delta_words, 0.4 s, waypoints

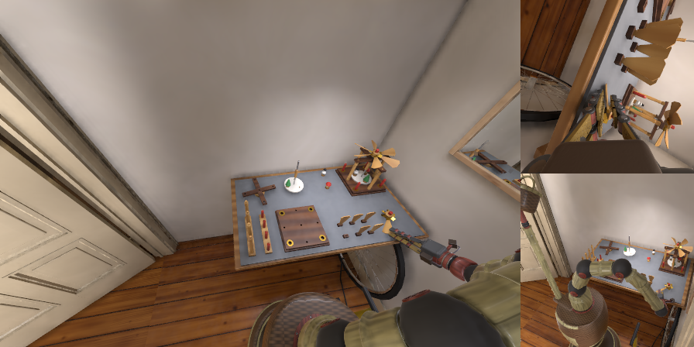R 635 787 367, -32 50 80, -48 -82 31, 13. Base. Camera 829, 0 72 69, 100 0 0

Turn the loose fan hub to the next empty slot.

R right 5 up 9 near 13 tipaway 0 B500500500
